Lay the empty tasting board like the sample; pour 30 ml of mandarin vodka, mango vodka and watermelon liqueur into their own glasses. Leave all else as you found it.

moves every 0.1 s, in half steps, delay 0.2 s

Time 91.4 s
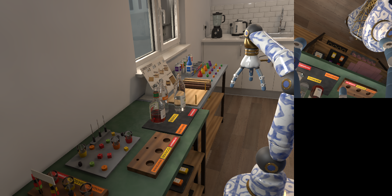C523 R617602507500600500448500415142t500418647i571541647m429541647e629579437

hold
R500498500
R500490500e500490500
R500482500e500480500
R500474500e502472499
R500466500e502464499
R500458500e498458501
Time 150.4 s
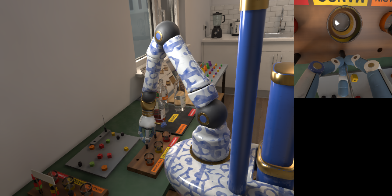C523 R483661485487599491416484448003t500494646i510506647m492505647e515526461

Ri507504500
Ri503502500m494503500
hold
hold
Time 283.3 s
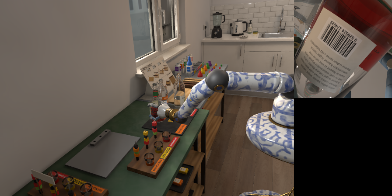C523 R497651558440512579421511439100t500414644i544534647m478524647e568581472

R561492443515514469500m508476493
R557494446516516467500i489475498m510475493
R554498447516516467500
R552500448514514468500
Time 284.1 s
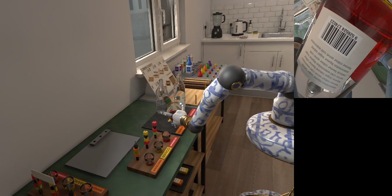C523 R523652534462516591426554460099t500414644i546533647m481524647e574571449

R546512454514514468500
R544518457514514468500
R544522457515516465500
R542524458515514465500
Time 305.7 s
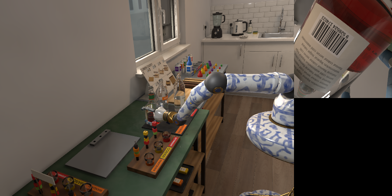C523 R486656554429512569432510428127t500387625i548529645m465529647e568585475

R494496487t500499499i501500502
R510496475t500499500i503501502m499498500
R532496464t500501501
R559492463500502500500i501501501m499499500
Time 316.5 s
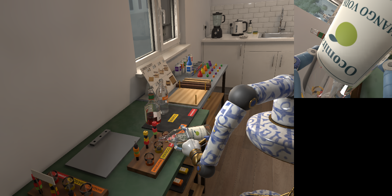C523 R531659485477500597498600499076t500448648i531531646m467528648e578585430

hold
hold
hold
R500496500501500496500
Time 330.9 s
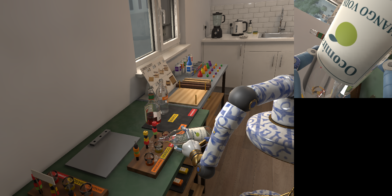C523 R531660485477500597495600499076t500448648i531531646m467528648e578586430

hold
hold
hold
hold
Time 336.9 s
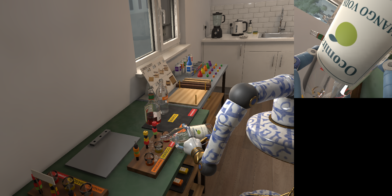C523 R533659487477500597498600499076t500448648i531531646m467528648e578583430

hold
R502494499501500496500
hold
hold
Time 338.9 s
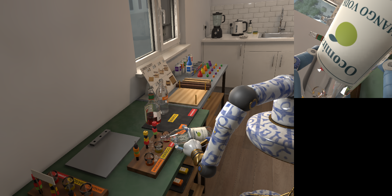C523 R533661487477500597491600498076t500448648i531531646m467528648e578585430

R500496500501500491500
R501492502501500491500
R503490501501500491500
R502490499500500494500
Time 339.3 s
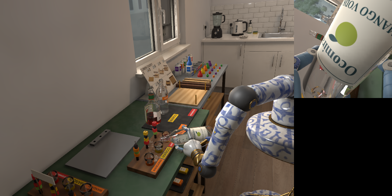C523 R533661487477500597495600499076t500448648i531531646m467528648e578586430

R502492499500500494500
R502492499501500491500
R500490500501500491500
R500490500502502493500
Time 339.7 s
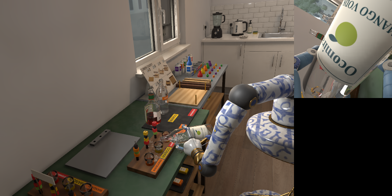C523 R533659487477500597500600500076t500448648i531531646m467528648e578584430

hold
hold
hold
hold
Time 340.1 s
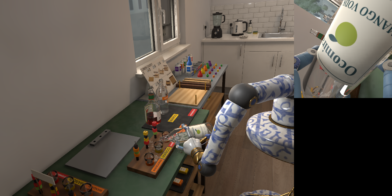C523 R533658487478500597503600501076t500448648i531531646m467528648e578583430

hold
hold
hold
hold
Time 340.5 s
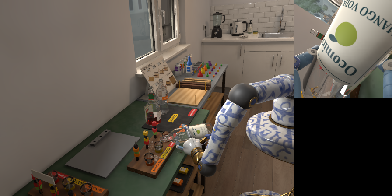C523 R533658487478500597503600501076t500448648i531531646m467528648e578583430

hold
hold
hold
hold
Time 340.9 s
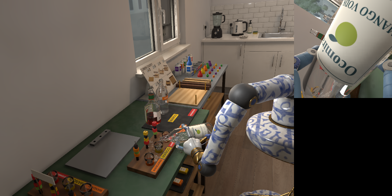C523 R533658487478500597503600501076t500448648i531531646m467528648e578583430

R501500502499498503500
R501506502496498508500
R502504499498500505500
R502500499
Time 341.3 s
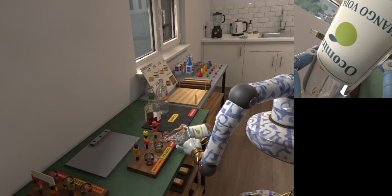C523 R533659487477500597500600500076t500448648i531531646m467528648e578584430

R500502500499500503500
R500506500498500505500
R500502500499500503500
R500498500
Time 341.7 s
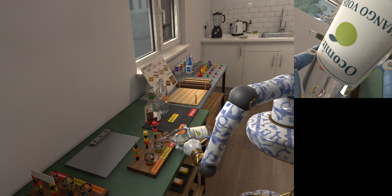C523 R533661487477500597496600499076t500448648i531531646m467528648e578585430

hold
R500496500499500498500
hold
hold
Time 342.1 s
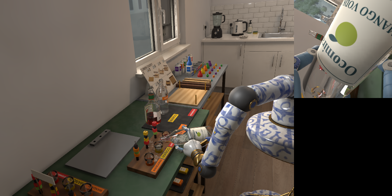C523 R533661487477500597494600499076t500448648i531531646m467528648e578586430

hold
R502496499
hold
hold
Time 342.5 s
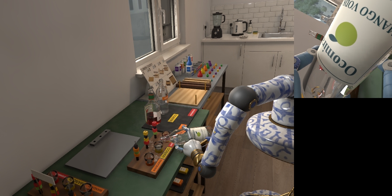C523 R533661487477500597494600499076t500448648i531531646m467528648e578586430

hold
hold
hold
hold
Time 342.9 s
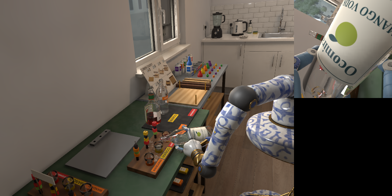C523 R533661487477500597494600499076t500448648i531531646m467528648e578586430

hold
hold
hold
hold
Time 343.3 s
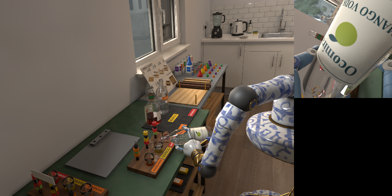C523 R533661487477500597494600499076t500448648i531531646m467528648e578586430

hold
hold
hold
hold
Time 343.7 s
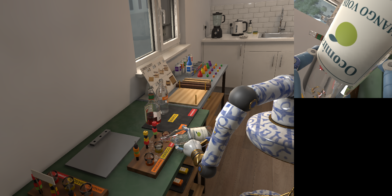C523 R533661487477500597494600499076t500448648i531531646m467528648e578586430

hold
R505488513496500512500
R509482526493500528500
R511482530492500532500
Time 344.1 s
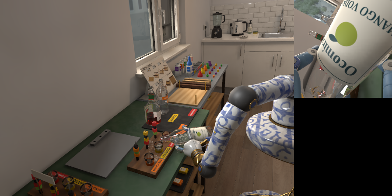C523 R533661487477500597493600498076t500448648i531531646m467528648e578586430

R511482530492500532500
R511478537492500530500
R514474546493500530500
R514468565493500530500
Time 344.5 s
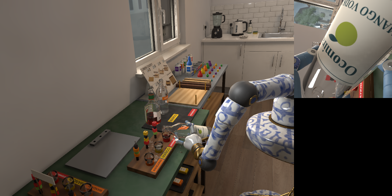C523 R535657494477500597467594492076t500448648i531531646m467528648e578581431

R516464581492498530500
R516460590492498530500e494462536
R515460592493500528500
R515460597493500528500
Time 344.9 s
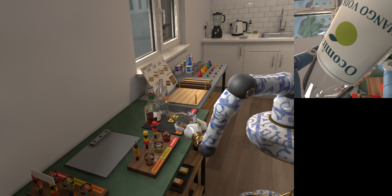C523 R537651509476500597444582486076t500448648i531530646m467528648e578575434

R513462597491498529500
R510466596491498529500
R510470596493498528500
R509472599493498528500
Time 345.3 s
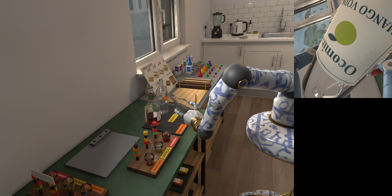C523 R540643531475501597426564480076t500448648i532530646m468527648e576568443

R507476599493498528500
R505480600493498528500
R503486601493498528500
R504490602493498528500
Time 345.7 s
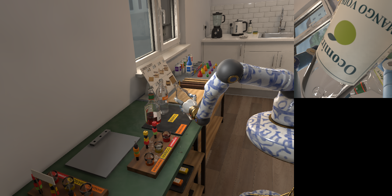C523 R541638553474501597413544476076t500447648i532529646m468527648e574566454

R501490601493498528500
R502492597493498528500
R502492590494496525500
R499492583495496521500
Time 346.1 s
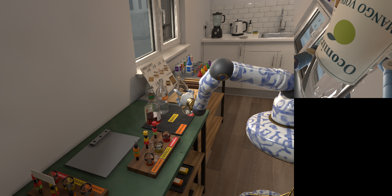C523 R541637576474501596406521474076t500447648i533528646m469527648e571568470

R500494572493498517500
R500502555496498512500
R498510537498498507500
R498516518499500504500
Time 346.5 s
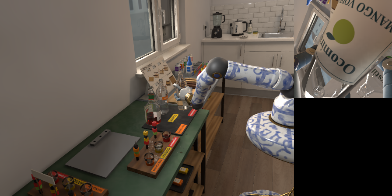C523 R541637593473500596404504473076t500446648i533527646m469527648e572571484

R499520504
R497512499
hold
hold
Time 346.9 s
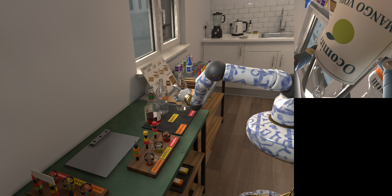C523 R541641597473500596404501473076t500446648i533527646m469527648e571576489

hold
hold
Rt500489500i503501500m495503500
R502496499498500501500t500487500i504502500m492505500
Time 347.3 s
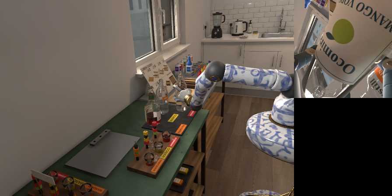C523 R541641597472500596404501472076t500446648i533527646m469527648e571576489

Rt500481498i505503500m489506500
Rt500481496m494504500
R500504500500500500500t500488498i500501500m501499500
Rt500493499i499497500m503495499
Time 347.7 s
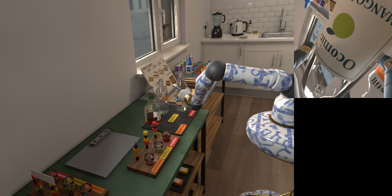C523 R541641597472500596404500472096t500430647i537529647m461531648e571575489

Rt500495500i500495500m502493499
Rt500494500i501494500m500494499
Rt500494499i502493500m499496499
Rt500492497i502491500m498494499
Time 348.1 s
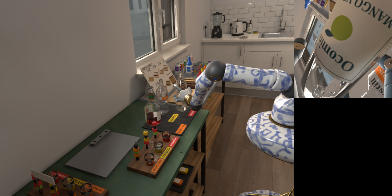C523 R541641597472500596404500472100t500418645i538527647m463526647e571576489

Rt500491496i502490500m498494499
Rm498495499
Rt500496498i501495500m498498500
R495498498i501500500m499502501
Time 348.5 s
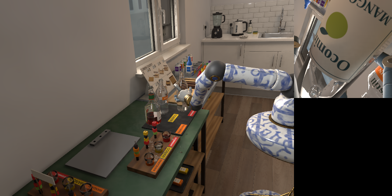C523 R541641597472500596404500472104t500407642i539520647m461520646e571576489

R485494494i501505499m500505501
R490494478i500508499m502504500
R505498458t500501501i500505500m501501500
R507504440500498500500i500501501e496490457
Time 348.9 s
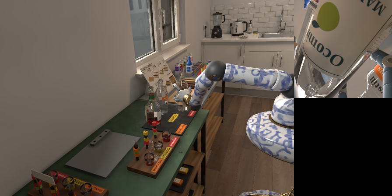C523 R539640596473500596404500473107t500405641i539521646m460523647e571576489

R498508427
R492512429502486499500
R489514438502470499500i500499500
R487516445500462500500
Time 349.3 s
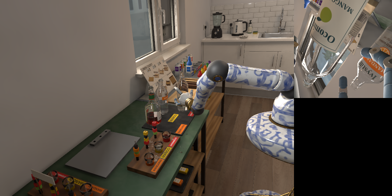C523 R539642581470500595405500470107t500406641i539524647m461523647e571573480

R485514452500462500500
R486514458500466500500
R485514463500468500500
R484512465500468500500
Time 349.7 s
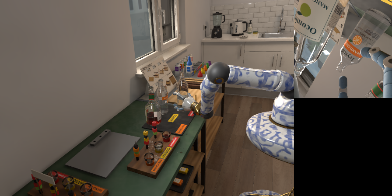C523 R536645569446500584416500446107t500406641i539523647m461523647e570574476

R487512469500472500500
R491508480500482500500
R495502493500492500500
R500500500
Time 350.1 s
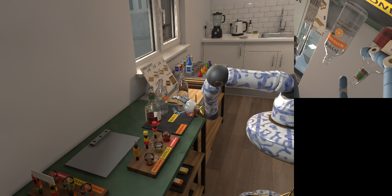C523 R533648562429500571429500429107t500406641i539523647m461523647e569577476

hold
hold
R487500511e498508501
R467500528e498510507
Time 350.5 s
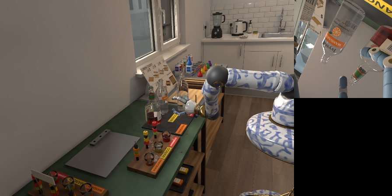C523 R532648561428500569431500428107t500406641i539523647m461523647e569578476

R449500543
R440500553
R437500556
R439502555
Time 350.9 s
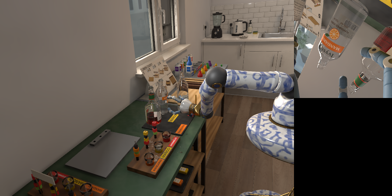C523 R524648568428500569431500428107t500406642i539523647m461523647e569580478

R445500549
R452500544e502522523
R460500537
R468500530
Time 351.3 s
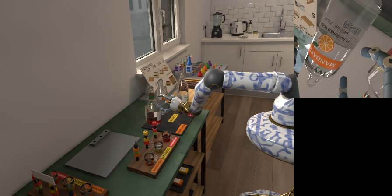C523 R511649580428500569431500428107t500406642i539523647m461523647e569584486

R483500531
R498500530
R503500522
hold
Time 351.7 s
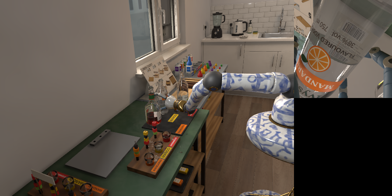C523 R505649587428500569431500428107t500406642i539523647m461523647e570589491

hold
Rt500510505i496497500m503497500
Rt500512505i488492499m506496500
Rt500525509i487491498
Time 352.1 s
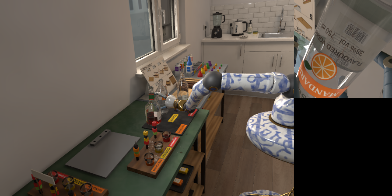C523 R505649589428500569431500428107t500407642i539523647m461523647e570589493

Rt500522506i487491498m509495499
Rt500522504i490492497m505497499
Rt500526503i492491498
Rt500533503i494488498m504493499
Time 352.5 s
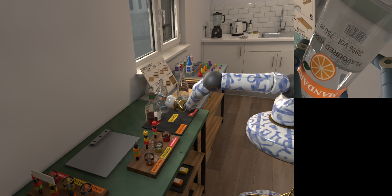C523 R505649589428500569431500428084t500426649i531521647m467521647e570589493

Rt500537501i496485497m505489498
Rt500537499i498480496m505484497
Rt500537498i496479495m505478496
Rt500537497i494478495m507477495
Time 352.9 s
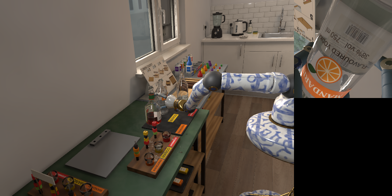C523 R505649589428500569431500428080t500438651i532525647m468526647e570589493

hold
hold
hold
hold
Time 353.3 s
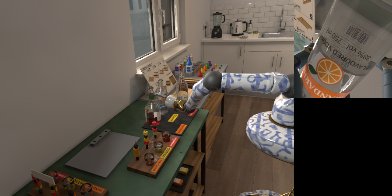C523 R505649589428500569431499428078t500440650i531526646m468526646e570589493

hold
hold
hold
hold
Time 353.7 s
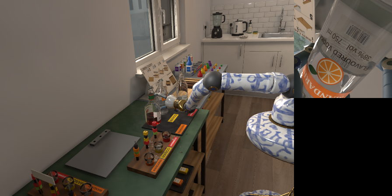C523 R505649589428500569431499428078t500440650i531526646m468526646e570589493

R500482500
R502466495
R515466469502500499500
R528478440503502497500
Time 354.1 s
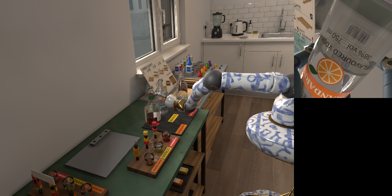C523 R505647589428500569431499428078t500441650i532526646m469527646e570588493

R533488419506506492500
R534494410509510484500e493470413
R533496402512512479500e497474401
R530496398514514478500
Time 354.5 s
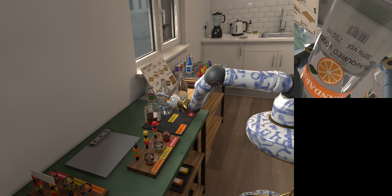C523 R512644575430502571429505430078t500441650i532526646m469527646e569580483

R526496398514516478500
R521498397513516476500
R518500394513516476500
R514500395515516476500
